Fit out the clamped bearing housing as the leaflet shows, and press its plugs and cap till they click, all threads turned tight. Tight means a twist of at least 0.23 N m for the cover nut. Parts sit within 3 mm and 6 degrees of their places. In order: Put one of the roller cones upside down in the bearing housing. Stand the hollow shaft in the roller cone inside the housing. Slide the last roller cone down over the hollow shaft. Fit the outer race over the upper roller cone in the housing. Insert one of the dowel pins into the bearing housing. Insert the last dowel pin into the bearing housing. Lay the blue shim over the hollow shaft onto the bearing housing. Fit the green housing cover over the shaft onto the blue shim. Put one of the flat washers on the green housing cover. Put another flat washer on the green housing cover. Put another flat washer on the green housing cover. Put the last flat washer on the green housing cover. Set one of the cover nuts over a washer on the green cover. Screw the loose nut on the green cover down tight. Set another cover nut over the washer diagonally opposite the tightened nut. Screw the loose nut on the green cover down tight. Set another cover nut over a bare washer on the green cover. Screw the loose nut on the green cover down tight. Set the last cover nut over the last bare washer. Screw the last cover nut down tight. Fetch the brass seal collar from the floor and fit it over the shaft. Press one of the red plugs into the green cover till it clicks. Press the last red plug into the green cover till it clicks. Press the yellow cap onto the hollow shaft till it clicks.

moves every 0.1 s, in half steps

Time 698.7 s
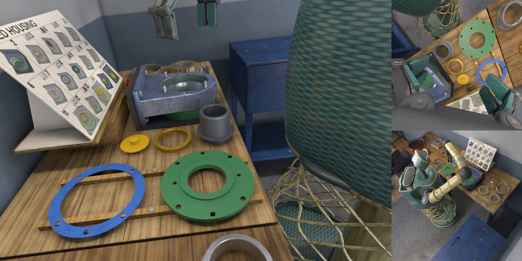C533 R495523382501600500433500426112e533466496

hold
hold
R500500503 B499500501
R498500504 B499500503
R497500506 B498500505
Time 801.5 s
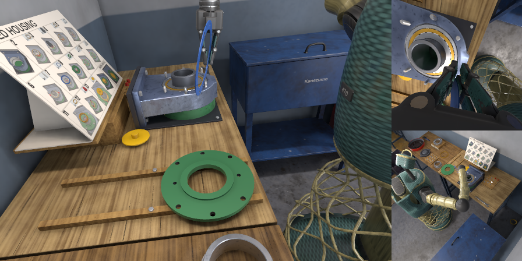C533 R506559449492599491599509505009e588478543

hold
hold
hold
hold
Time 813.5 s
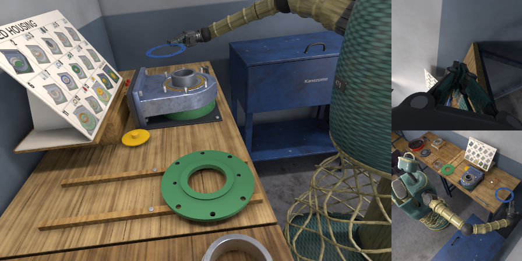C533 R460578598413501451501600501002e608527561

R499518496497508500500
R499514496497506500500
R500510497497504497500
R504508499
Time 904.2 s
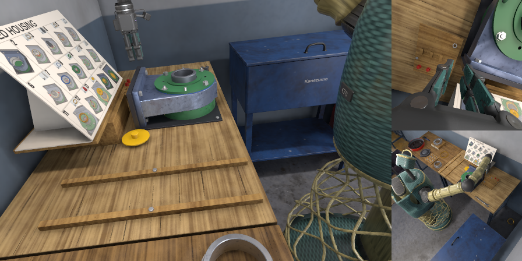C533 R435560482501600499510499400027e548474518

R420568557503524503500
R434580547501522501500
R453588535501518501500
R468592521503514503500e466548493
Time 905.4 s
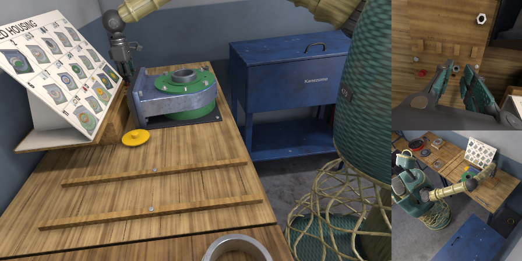C533 R420587493500600499492499400027e533491513

R499512499500500500494
R500524500
R500530500
R500526500
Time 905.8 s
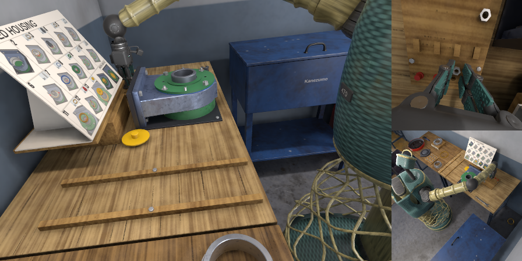C533 R420592493500600499492499400021e532492513

R501514499
R501504499500498500488
hold
hold
R499498499
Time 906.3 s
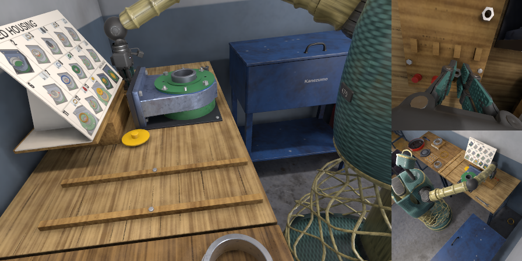C533 R420594493500600499493499400013e531493513

R499498499500500500495
R501498499500500500504
hold
R500498500
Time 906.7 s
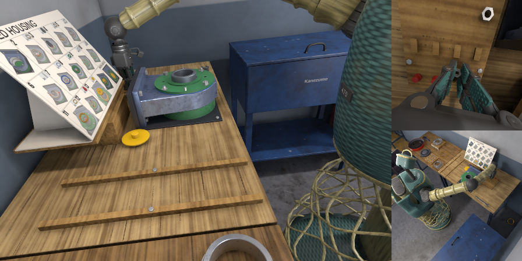C533 R420593493500600499493499400013e531493513

hold
hold
hold
R501478499
R502454496e510482502
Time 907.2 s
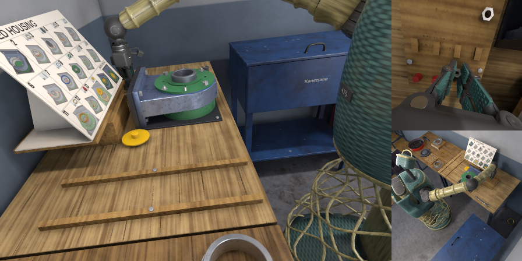C533 R420592494500600499493499400013e532493513

R506424492e515470502
R510406488501496499500e523460501
R518398475501486499500e527452500
R529406460500478500500e531452501
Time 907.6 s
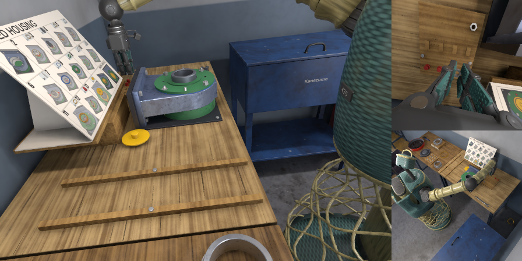C533 R422574491500600500497500400013e536484513

R539418445500476500500e534454504
R550434433500474500500
R559456422500472497500
R563474415500474497500
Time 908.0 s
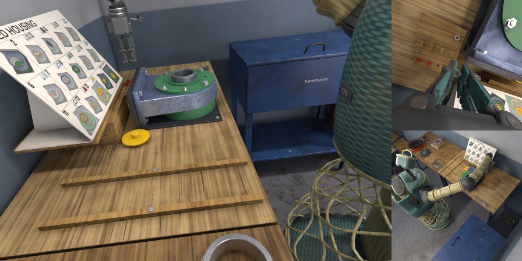C533 R433559477500600500517500401013e544474514

R563488412499476499500e524478505
R566498409499474499500e520484507
R566508412499476499500e514486501
R565514414499478499500e509486498
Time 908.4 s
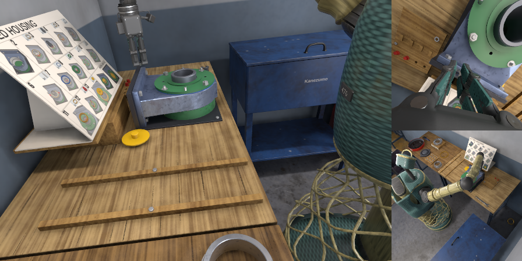C533 R447558458500600500535500406013e549469515

R565518411499476499500e503490494
R563518412499476499500e499490490
R565520414499476499500e496490487
R560520418499478499500e492490486
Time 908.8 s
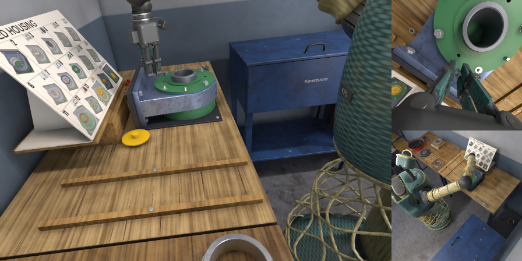C533 R459561442500600500549500413013e549466512

R547514435499486499500e492492486
R532510455499494499500e495494488
R515504478e497498494
R505502493e499500499
